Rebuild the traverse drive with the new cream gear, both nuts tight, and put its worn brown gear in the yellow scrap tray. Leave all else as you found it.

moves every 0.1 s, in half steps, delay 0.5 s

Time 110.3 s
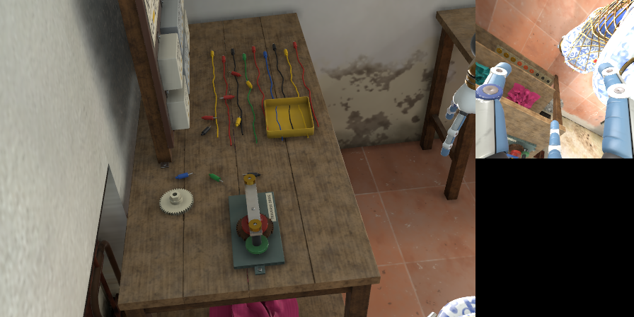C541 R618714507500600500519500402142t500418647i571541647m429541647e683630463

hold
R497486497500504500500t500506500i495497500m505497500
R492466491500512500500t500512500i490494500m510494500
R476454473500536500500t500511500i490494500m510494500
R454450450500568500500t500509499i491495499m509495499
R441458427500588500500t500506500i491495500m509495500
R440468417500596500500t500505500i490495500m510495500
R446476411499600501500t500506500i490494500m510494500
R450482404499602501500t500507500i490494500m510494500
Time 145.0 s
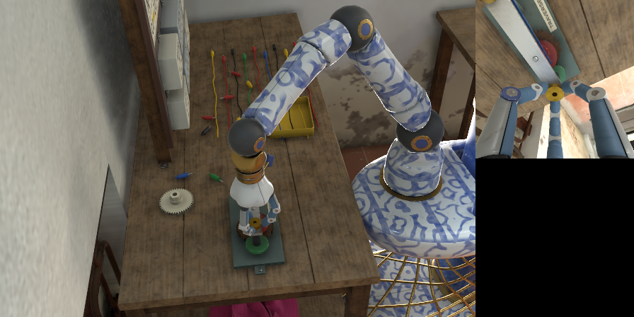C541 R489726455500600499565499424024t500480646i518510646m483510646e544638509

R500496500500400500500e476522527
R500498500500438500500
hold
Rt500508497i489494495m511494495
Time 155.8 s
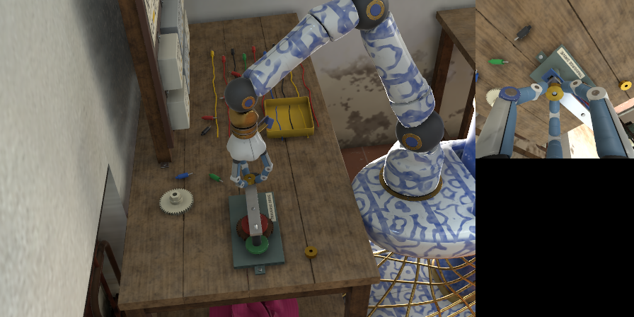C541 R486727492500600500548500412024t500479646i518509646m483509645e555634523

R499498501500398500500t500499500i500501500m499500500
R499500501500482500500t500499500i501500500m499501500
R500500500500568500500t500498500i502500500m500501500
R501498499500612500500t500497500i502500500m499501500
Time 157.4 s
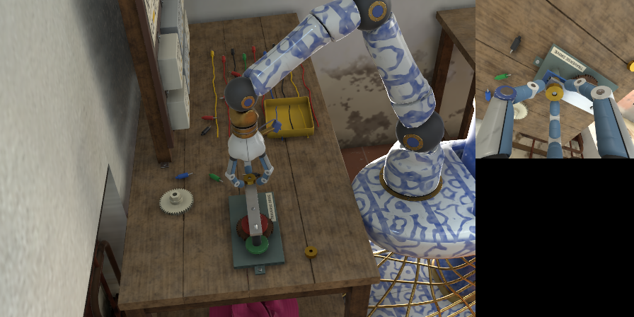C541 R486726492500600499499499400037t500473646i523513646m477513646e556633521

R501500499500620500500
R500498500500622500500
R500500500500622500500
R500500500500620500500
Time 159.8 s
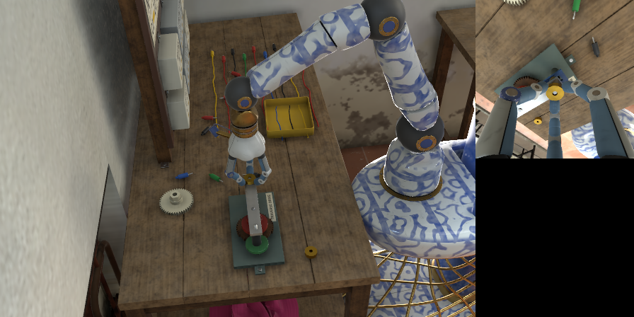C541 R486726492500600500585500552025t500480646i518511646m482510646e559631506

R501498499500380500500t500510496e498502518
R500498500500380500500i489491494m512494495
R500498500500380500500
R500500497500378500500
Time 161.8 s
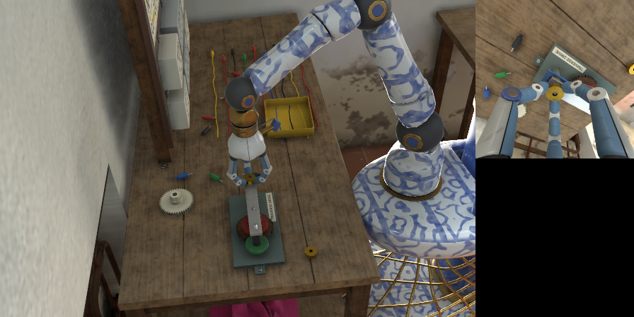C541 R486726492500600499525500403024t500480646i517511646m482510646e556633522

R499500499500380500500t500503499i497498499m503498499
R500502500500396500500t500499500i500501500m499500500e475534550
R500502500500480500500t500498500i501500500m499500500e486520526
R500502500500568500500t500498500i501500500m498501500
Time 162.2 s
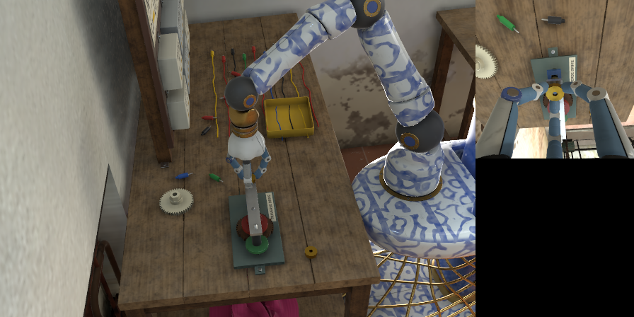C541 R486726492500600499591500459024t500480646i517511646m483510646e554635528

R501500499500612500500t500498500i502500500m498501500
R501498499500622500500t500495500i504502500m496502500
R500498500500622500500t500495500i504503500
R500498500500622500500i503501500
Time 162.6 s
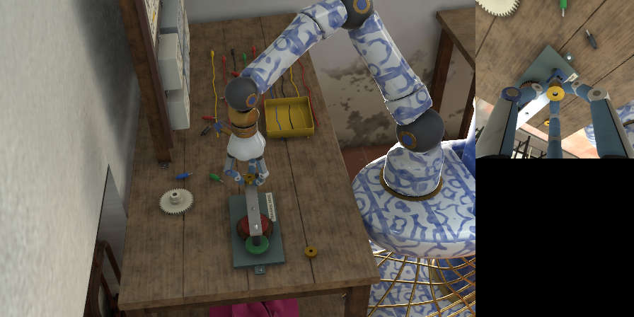C541 R486726492500600499594500534027t500479647i518512646m481510646e550641538

R500500500500620500500
R500500500500620500500
R500498500500620500500
R501498501500620500500
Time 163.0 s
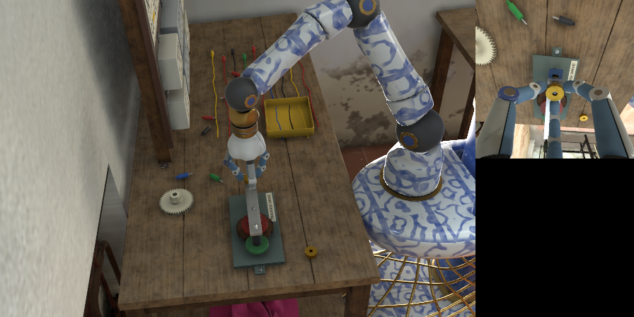C541 R486726492500600499590500456034t500475647i521513646m478512646e552638532

R500500500500622500500
R500500500500622500500
R500498500500622500500
R500498500500620500500
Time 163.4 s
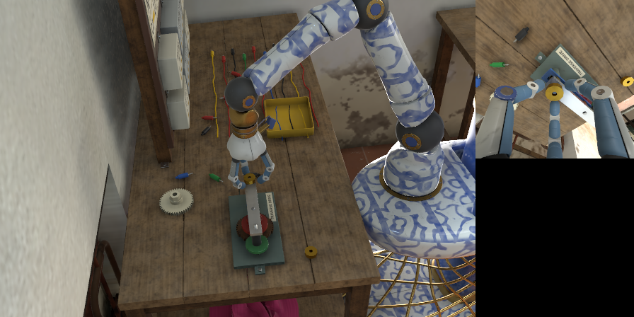C541 R486726492500600499522500403038t500473647i524513646m477513646e555634524

R500500500500622500500
R500500500500620500500
R501500501500620500500
R500500500500622500500
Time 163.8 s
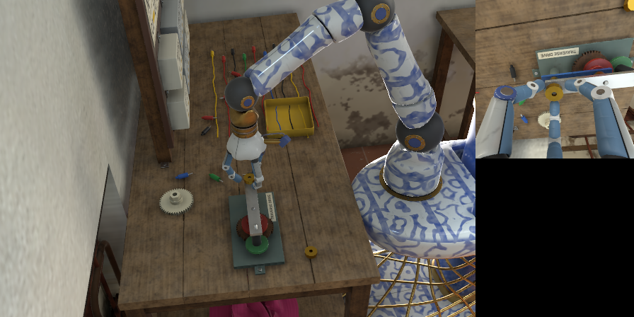C541 R486726492500600500438500422038t500473647i524513646m477513646e557632518

R500500500500620500500e502498493
R500498500500620500500
R501500501500620500500
R501500499500620500500
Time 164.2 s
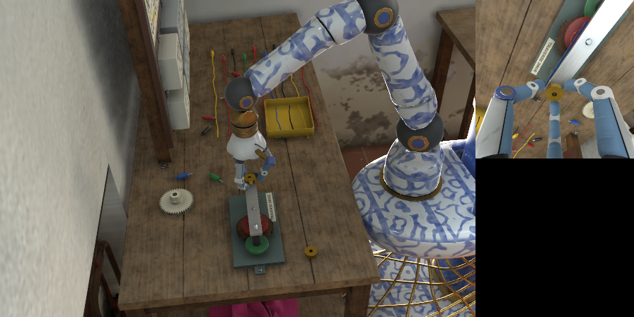C541 R486726492500600500400500500038t500473647i524513646m477513646e558631514

R500500500500622500500
R500498500500622500500
R500498500500620500500
R500500500501620501500t500503500i498499500m502499500
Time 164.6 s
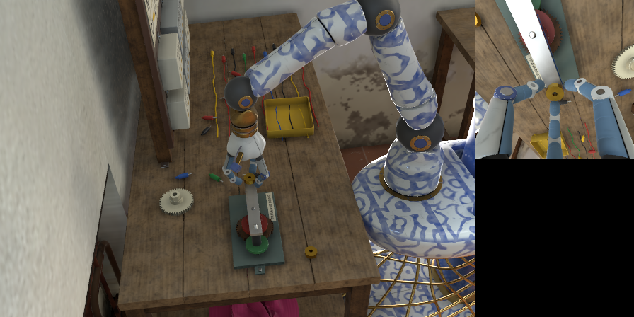C541 R486726492500600500437500578038t500473647i524513646m477513646e558631512

R500500500501622501500t500505500i496498500m504498500
R500500500500614500500t500505500
R500500500500572500500t500505500i496498500m504498500
R500500500500526500500t500504500i496498500m504498500
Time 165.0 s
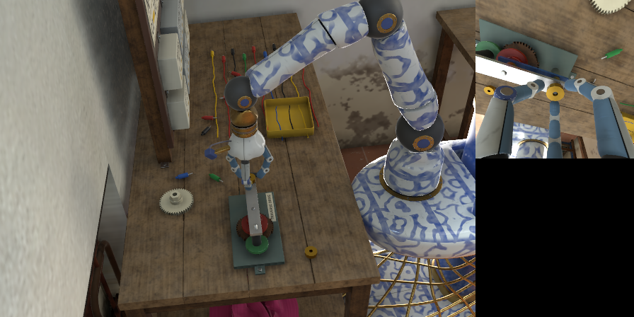C541 R486726492500600499521501598038t500473647i524513646m477513646e559631509

Rt500502499i498499499m502499499
Rt500505497i493497497m505497497
Rt500507496i491495495m508496496
Ri491495496
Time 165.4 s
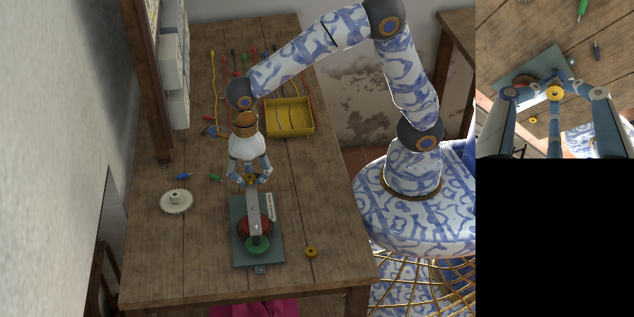C541 R486726492500600499586500551030t500477647i520512646m480511646e560630506

R500498500500472500500
R500498500500426500500m507496497e498502513
R500498500500392500500t500507497i491494496m508496496
R500498500500382500500t500508497i490493495m510496495
R501498499500380500500t500509497i489492495m512495495
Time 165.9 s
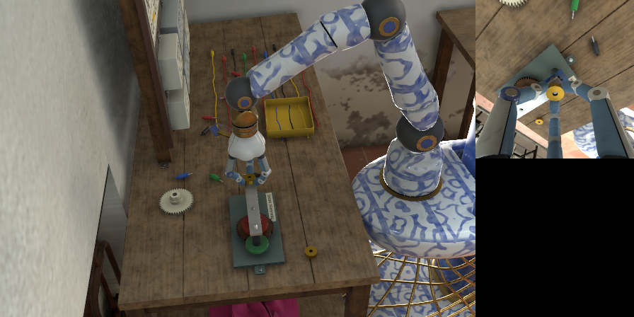C541 R486726492500600499589500546026t500479646i519511646m482510646e560630506

R500498500500378500500t500509496i489492494m513495494
R500498500500380500500
R500498500500378500500
R500498500500378500500
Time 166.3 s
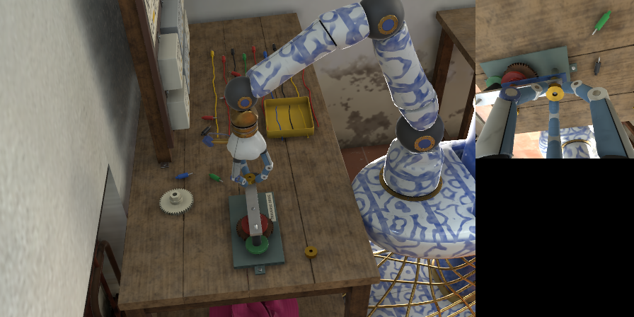C541 R486726492500600500549500587025t500480646i518511646m482509646e559631508

R500498500500378500500e496502520
R500498500500380500500
R500498500499380499500
R500498500499378499500
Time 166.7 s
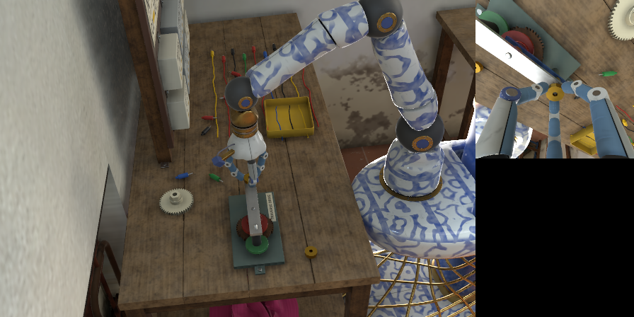C541 R486726492500600500463500593025t500481646i518511646m482510645e559631509

R500498500500378500500
R500498500500378500500i490491494m513496494
R499498499500378500500
R499498499500378500500e493504522
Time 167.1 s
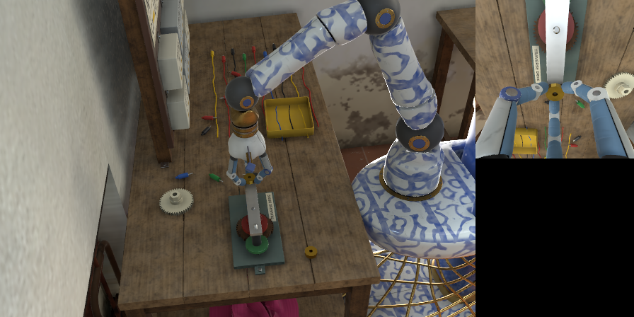C541 R486726492500600500404500530025t500480646i517511646m482510645e559631513

R501498499500380500500
R500498500500380500500
R500498500500378500500
R500498500500378500500e492510529
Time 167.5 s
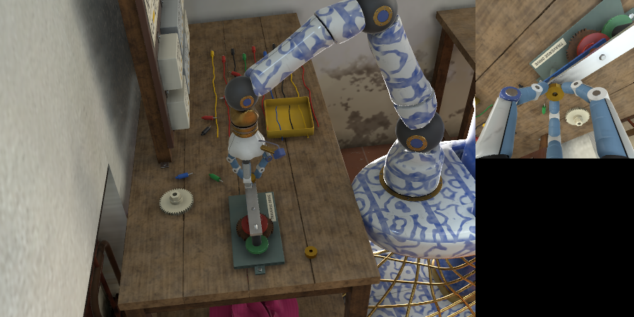C541 R486726492500600499417500444025t500480646i518511646m482510645e558632516

R500498500500378500500
R500498500500380500500
R501500499500378500500
R500500500500380500500
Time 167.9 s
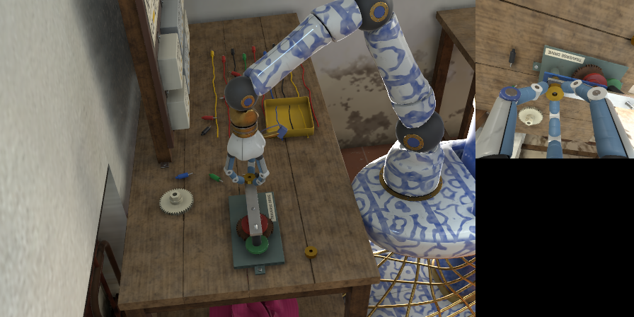C541 R486726492500600500491500400025t500480646i518510645m482510645e556632520

R500498500500380500500e483520543
R500498500500380500500t500505499i494496498m506497498
R500500500500378500500t500499500i499500500m500499500
R500500500500432500500i501500500m499500500
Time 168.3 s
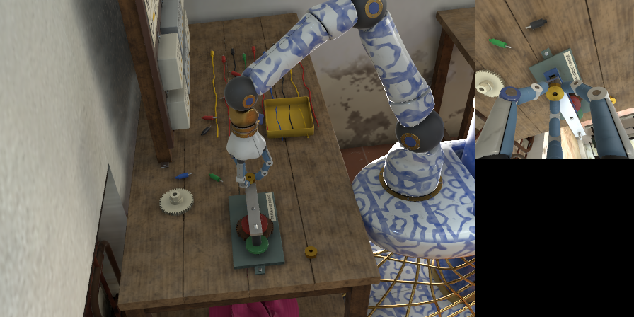C541 R486726492500600500573500431025t500480646i518510646m483510645e555635526

R500500500500526500500t500498500i501500500m499501500
R500500500500596500500t500498500i502500500m499502500
R501500499500620500500t500497500i503501500m498501500
R500498500500622500500m499501500
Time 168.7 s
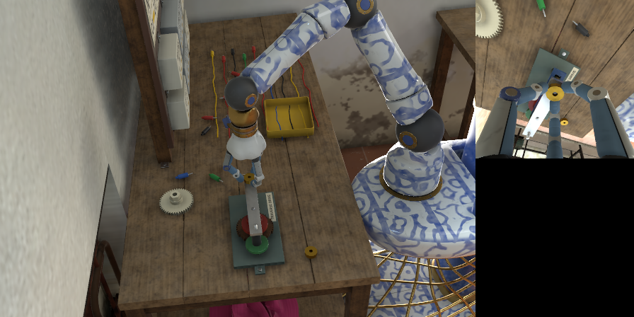C541 R486726492500600500599500513025t500480646i518511646m482510646e551639535

R500498500500622500500t500497500i502501500m498501500
R500498500500622500500i502501500m498502500
R500500500500620500500i501501500
R500500500500620500500t500499501m498501501
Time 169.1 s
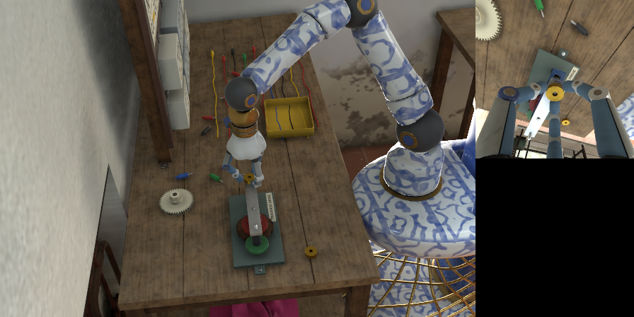C541 R486726492500600500599500488030t500477646i520511646m480511646e552638534

R500498500500620500500
R500498500500620500500t500499500e507496480
R500500500500622500500i501501500
R500500500500620500500
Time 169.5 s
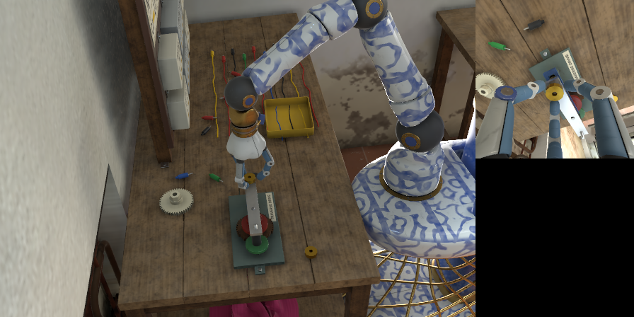C541 R486726492500600500552500415036t500474646i523512646m478513646e555634525

R500498500500620500500
R501500501500620500500
R500500500500620500500
R500498500500622500500
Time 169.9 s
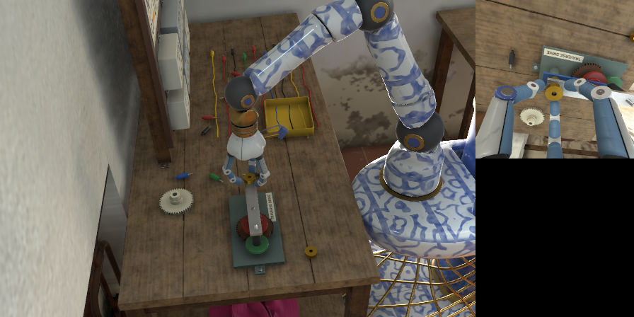C541 R486726492500600499466499406038t500473647i523513646m476513647e557632520

R500498500500620500500
R501500501500620500500
R500500500500622500500
R500500500500620500500
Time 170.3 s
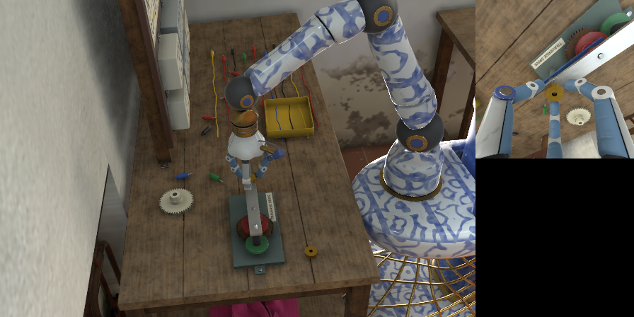C541 R486726492500600499406500467039t500473646i524514646m476513647e558632515

R500500500500620500500e502498496
R500500500500620500500
R500500500500620500500
R501498499500620500500
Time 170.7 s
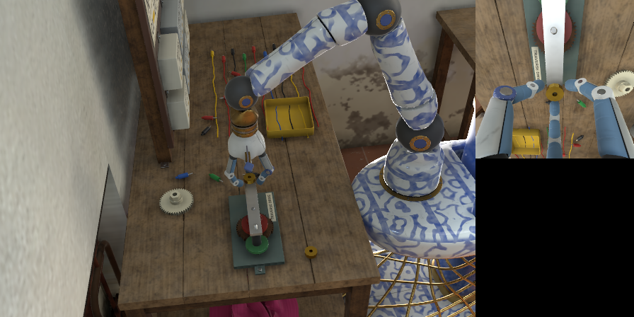C541 R486726492500600500415500553039t500473646i524514646m476513647e559631512

R500498500500620500500
R500500500500620500500t500504500i496498500m505498500
R500500500500620500500
R500500500500594500500t500504500m505497499
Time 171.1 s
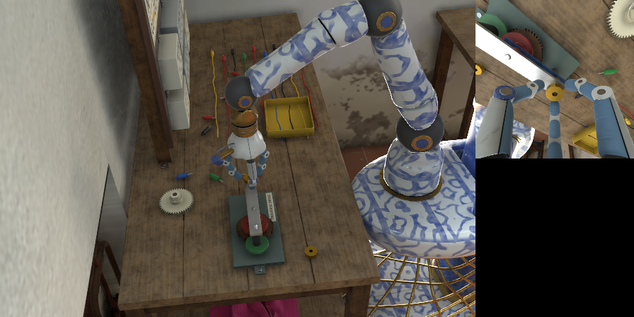C541 R486726492500600499488501599039t500473646i524514646m476513647e559631510

R500500500500546500500t500504500i496498500m504497499
Rt500504500i496498500m503498500
Rt500504500m500500501
Rt500502499i497498499m503498499
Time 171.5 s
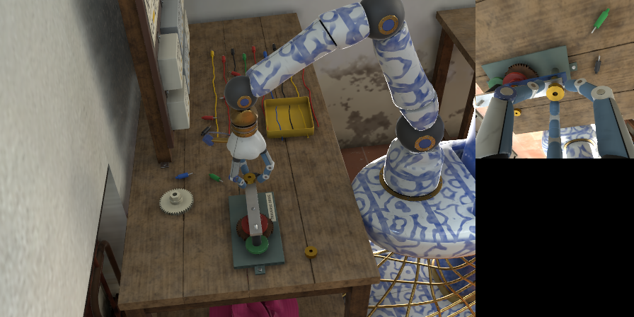C541 R486726492500600499570501571035t500475646i522513646m478513647e559630507

R500500500500474500500t500505498i493496497m508495496
R500500500500426500500t500506497i491495496m510494495
R500500500500392500500
R500498500500380500500t500506497i492494495m510495495
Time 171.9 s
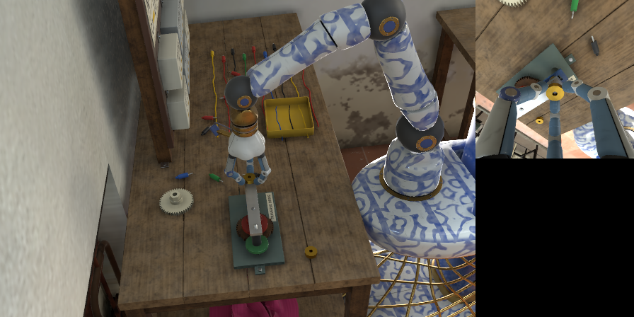C541 R486726492500600499589500546027t500479647i519511647m482511647e560630506

R500498500500380500500t500507496i490493494m512494494
R500498500500378500500t500508496i489492494m513494493e498500518
R500498500500380500500
R500498500499378501500t500508497
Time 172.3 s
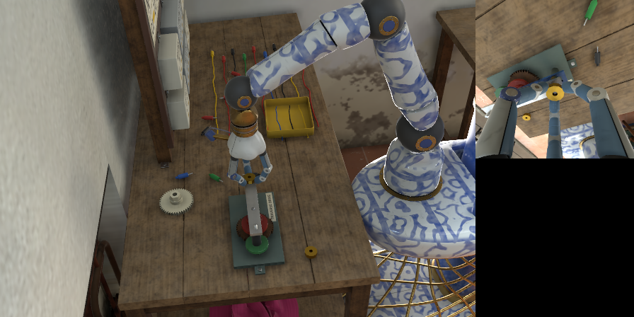C541 R486726492500600499567500574025t500480646i518511646m482510646e560630506

R500498500499378501500
R500498500500378500500
R499498499500380500500
R500498497500380500500
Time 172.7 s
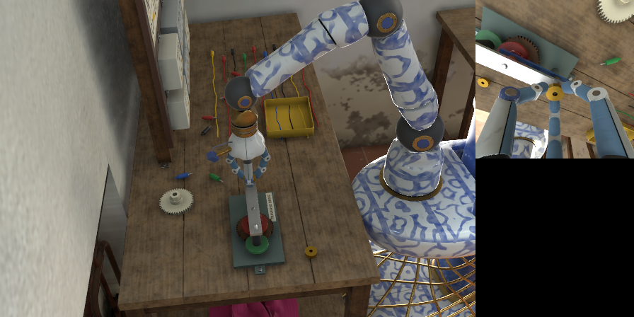C541 R486726492500600500485500599024t500480645i517511646m483510646e559631509

R501498499500380500500
R500498500500380500500e495504521
R500498500500378500500
R500498500500378500500
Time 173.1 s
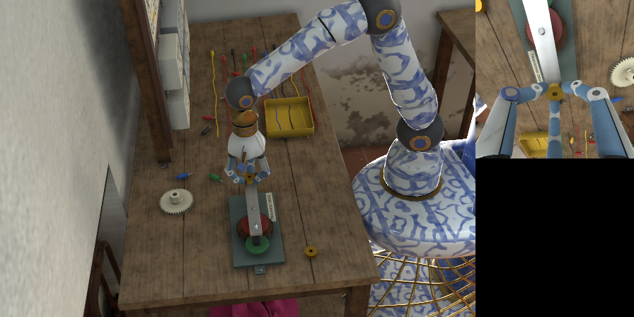C541 R486726492500600500413500550024t500480646i517511646m483510646e559631512

R501498499500378500500
R500498500500380500500
R500498500500378500500
R500498500500378500500e492508527
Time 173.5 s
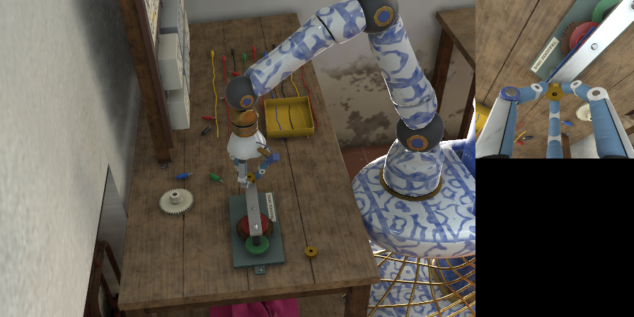C541 R486726492500600499406499465024t500480646i517510646m483509646e558631515

R500498500500378500500
R500500500500378500500
R500500500500378500500
R500498500500378500500e489514535
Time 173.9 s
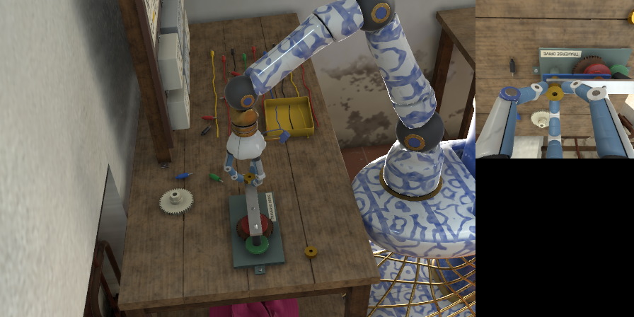C541 R486726492500600499469499405024t500480646i517510646m483509646e557632518

R500498500500380500500
R500500500500378500500
R500500500500380500500t500504498i495496497m507497497
R500500500500380500500t500499500i499500500m500499500e481528547
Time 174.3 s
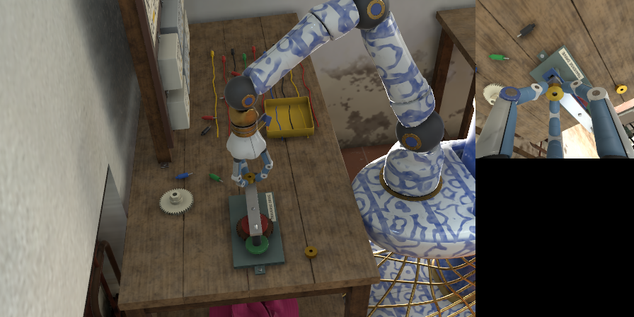C541 R486726492500600499555499417024t500480646i518510646m483509646e555634524

Ri501500500m499500500e480530546
R499500501500524500500t500498500i501500500m499501500
R500500500500592500500t500498500i502500500m499501500
R501500499500612500500t500497500i503501500m498501500
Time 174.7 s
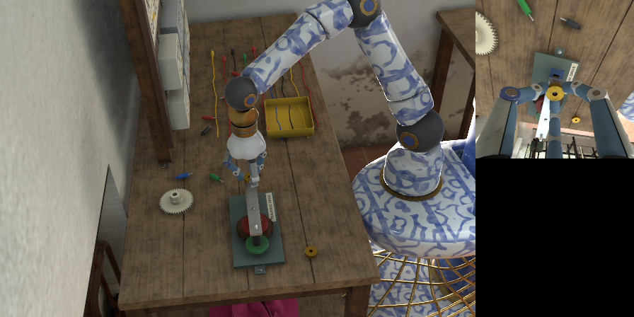C541 R486726492500600500600500491024t500480646i518510646m483510646e553637531

R500498500500616500500i502502500
R500498500500618500500t500498500i502502500m498501500
R500498500500618500500t500498500i502501500m498502500
R500498500500614500500i502501500m498502500
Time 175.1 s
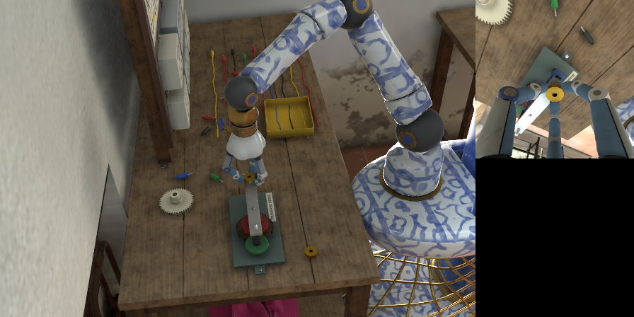C541 R486726492500600500599500511028t500478646i519511646m481511646e550641538

R500498500500614500500
R500500500501614501500
R500500500500616500500t500499500m499500500
R500500500500616500500
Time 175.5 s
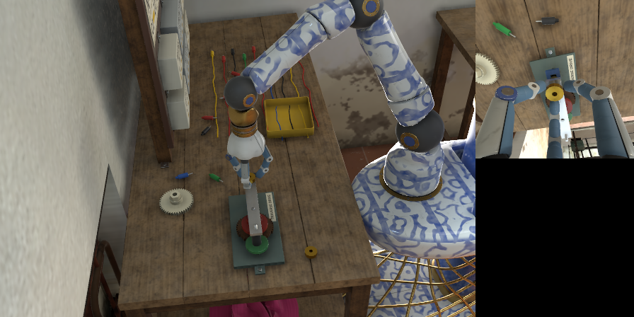C541 R486726492500600499573499432034t500475646i522513646m479512646e553636529

R500500500500616500500
R500498500500614500500
R500498500500614500500t500503500i497498500m504498500
R500500500500616500500
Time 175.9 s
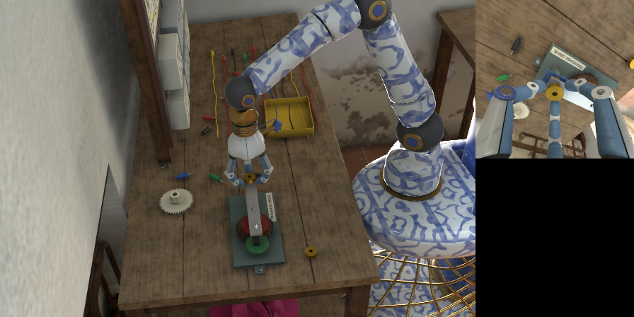C541 R486726492500600500498500400037t500474646i523513646m477513646e556633522

R501500499500592500500t500503500i497498500
R501500501500544500500t500503500i496498500m504498500
Rt500503500m504498500
R500500500t500503500i496498500
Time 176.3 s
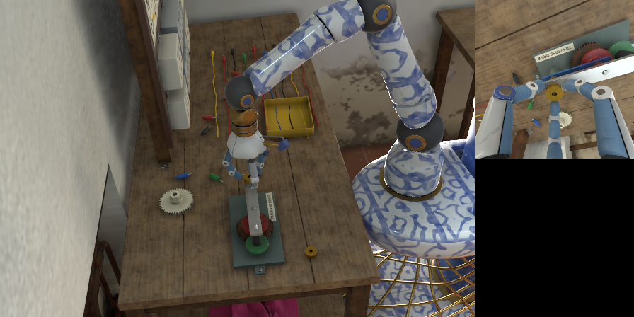C541 R486725492500600499423500436038t500473646i523514646m477513646e557632517

Rt500503501i500500501m499500500
Rt500501500i497498499m503498499
Rt500505498i492495496m509494496
Rt500509496i487492493m515491493
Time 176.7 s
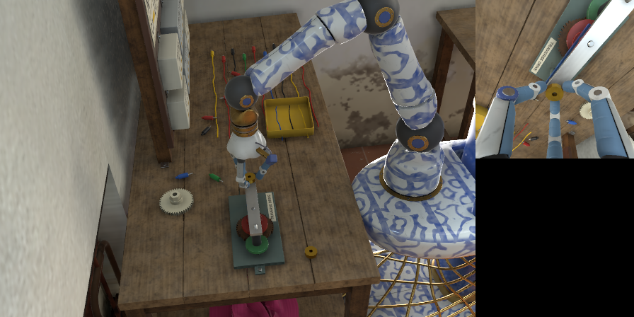C541 R486726492500600500401500483029t500477646i519511646m481511646e558631514

Rt500507497i489494495m512493494
Rt500505497i492496496m510495495
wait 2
R500500500500456500500m509495496e497502514
R500500500500410500500
R500500500500390500500t500506498m511495495
R500500500500388500500t500507497i490494495m512495494
R500500500500390500500t500508497i489494495m513494494
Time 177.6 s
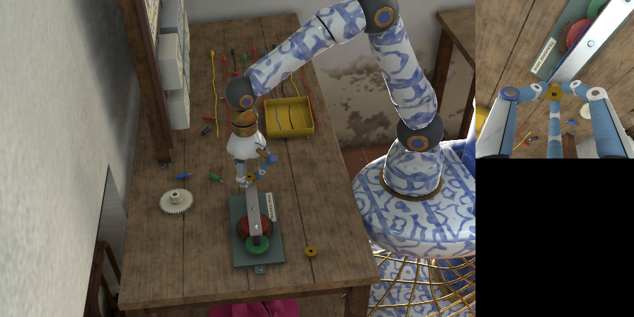C541 R486726492500600500402500483025t500479646i517510646m483510646e558631514

R500500500500390500500t500509497i489493495m514494494
R500500500500388500500e490508525
R499500499500388500500
R500500500500388500500t500509496i488494494m513493494
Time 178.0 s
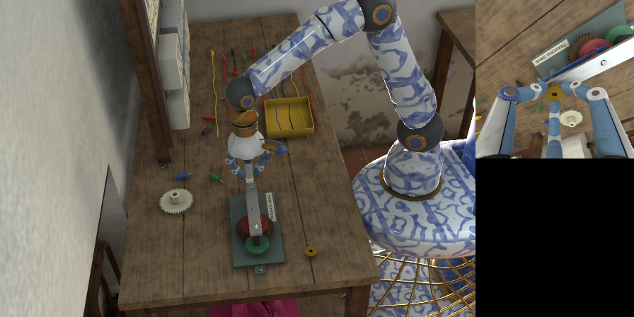C541 R486726492500600500424499435025t500479645i517510646m482509646e557632517

R500500500500388500500
R500500500500388500500
R500500500500390500500e489516535
R501498499500388500500
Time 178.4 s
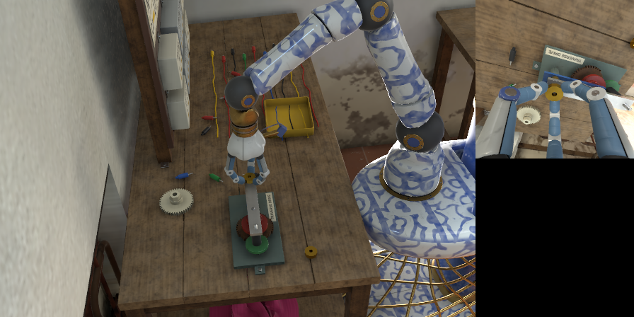C541 R486726492500600499495499400024t500479646i517509646m483510646e556633521

R500498500500390500500
R500496500500390500500
R500496500500398500500
R500498500500436500500
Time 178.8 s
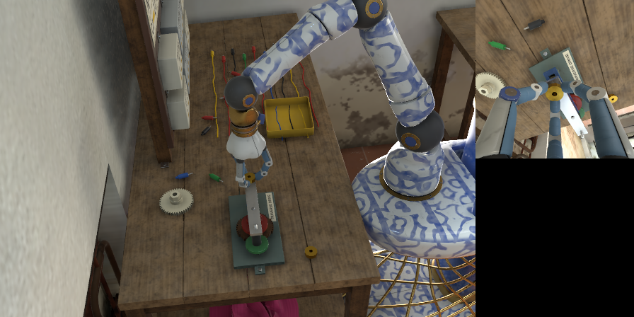C541 R486726492500600499569499428024t500480646i518509646m484510646e554635527

R500500500500476500500
Rt500507497i489496495m510493495
Rt500505498i491497496m508494496
R500496500
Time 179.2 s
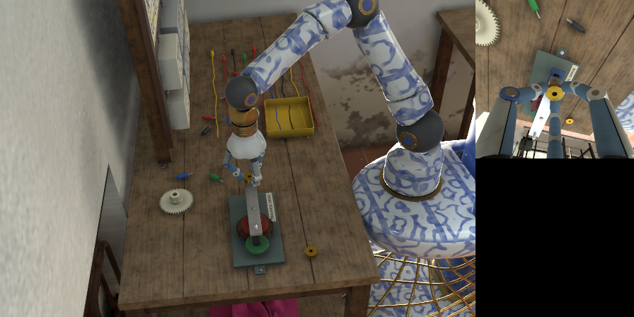C541 R486725492500600500600500502024t500480646i518509646m484510646e552639535

R501480499500504500500
R506464497500510500500m509495496
R520468495500530500500
R534484490500550500500
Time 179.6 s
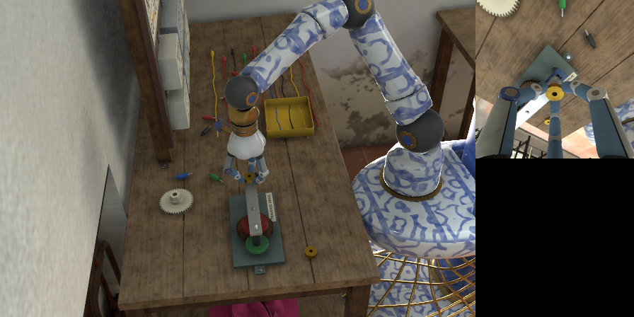C541 R486725492500600500595500531024t500480646i518510646m483510646e550640537

R544500486500564500500
R549512485500570500500t500507497i490495496m511494495e544470465
R547520487500572500500t500509497i489494495m513493494
R547524487500572500500t500509496m514493493
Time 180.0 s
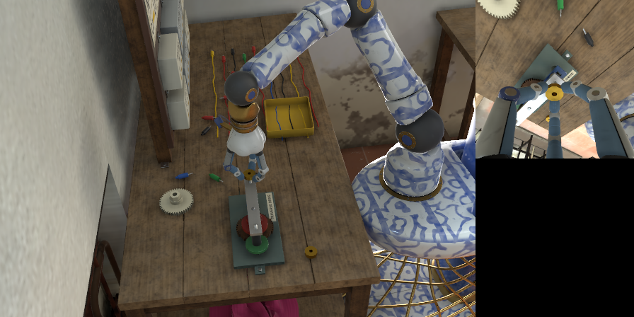C541 R487721491500600500596500528025t500479646i517510646m483510646e552639536

R547528484500572500500
R547532484499572499500
R547538487499572499500i488494494
R547544487500572500500
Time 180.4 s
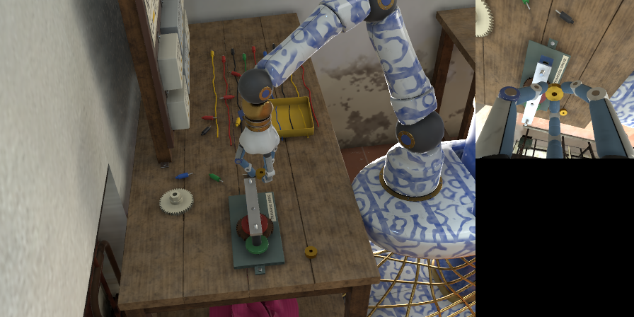C541 R495720489499600500599500485024t500479646i517510646m483510646e562632530

R549554485500572500500
R544562486500566500500
R534568490500552500500
R522566494500532500500
